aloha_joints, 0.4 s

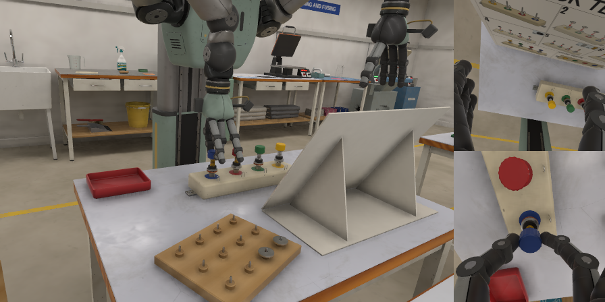R joints 123 36 -146 132 -47 -2 -171, 385 -225 111, 0 0 -100, 96 -28 0, 23, tips 0 -20 147, 23 104 128, 0 20 148, -23 104 128. L joints 124 8 -127 73 -71 41 -119, 620 95 312, 0 0 -100, 0 -100 0, 126, tips 0 76 145, 23 -74 147, 0 -74 147, -23 -74 147. Torso joints 784. Base. Camera 983 -712 357, -71 63 -30, 65 76 7
[2.161, 0.142, -2.210, 1.275, -1.231, 0.710, -2.077, 1.00, 0.000, 0.076, 0.145, 0.023, -0.074, 0.147, 0.000, -0.074, 0.147, -0.023, -0.074, 0.147, 2.143, 0.624, -2.549, 2.309, -0.824, -0.034, -2.989, 0.18, 0.000, -0.020, 0.147, 0.023, 0.104, 0.128, 0.000, 0.020, 0.148, -0.023, 0.104, 0.128, 0.784, 0.000, 0.000, 0.000]

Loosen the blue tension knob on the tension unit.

[2.162, 0.142, -2.210, 1.275, -1.231, 0.711, -2.077, 1.00, 0.000, 0.076, 0.145, 0.023, -0.074, 0.147, 0.000, -0.074, 0.147, -0.023, -0.074, 0.147, 2.142, 0.624, -2.547, 2.307, -0.822, -0.030, -2.989, 0.28, 0.000, -0.037, 0.145, 0.023, 0.104, 0.129, 0.000, 0.024, 0.146, -0.023, 0.104, 0.129, 0.784, 0.000, 0.000, 0.000]
